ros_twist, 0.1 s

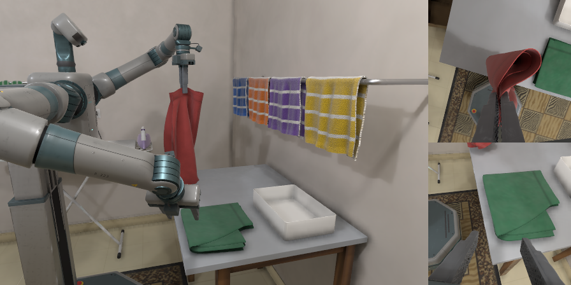R 428 -486 999, 24 63 -74, 94 -35 0, 69. L 525 80 1332, 0 1 -100, 42 -91 -1, 5. Base. Camera 338 -1185 1392, 25 94 -24, 97 -26 0

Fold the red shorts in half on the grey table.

right_twist: {linear: {x: 0.000, y: 0.000, z: 0.000}, angular: {x: 0.00, y: 0.00, z: 0.00}}
right_gripper: {position: 0.069}
left_twist: {linear: {x: 0.000, y: 0.000, z: 0.000}, angular: {x: 0.00, y: 0.00, z: 0.00}}
left_gripper: {position: 0.000}
cmd_vel: {linear: {x: -0.023, y: -0.038}, angular: {z: 0.00}}
